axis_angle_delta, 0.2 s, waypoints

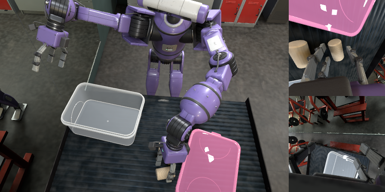R 505 -523 293, 52 -32 -79, -82 8 -57, 128. L 804 4 48, 29 -7 -95, 93 24 27, 66. Camera 1069 -71 932, -58 -5 -81, -9 100 0

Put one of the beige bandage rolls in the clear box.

right position: 0.0 0.0 0.0
left position: 0.3 -0.1 -0.9; rotation: 0.07 -0.98 0.20 0.3
